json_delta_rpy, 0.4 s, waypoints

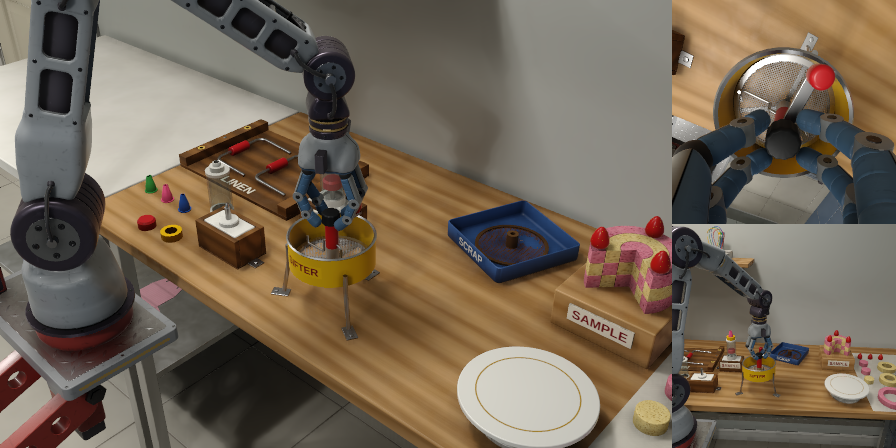R 631 -257 175, 0 1 -100, 48 -88 0, 21, tips 19 -18 147, 18 18 146, -18 18 147, -18 -19 146. Camera -123 -1047 853, 59 61 -54, 71 -71 -2

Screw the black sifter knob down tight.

{"arm": {"position": {"x": 0.2, "y": 0.1, "z": -0.2}, "rotation": {"roll": -0.2, "pitch": -0.3, "yaw": 52.8}, "grip": 0.13, "thumb": {"thumb_x": 0.0, "thumb_y": 4.0, "thumb_z": -1.0}, "index": {"index_x": 0.0, "index_y": -2.0, "index_z": 0.0}, "middle": {"middle_x": 0.0, "middle_y": -3.0, "middle_z": 0.0}, "ring": {"ring_x": 0.0, "ring_y": 3.0, "ring_z": 0.0}}}
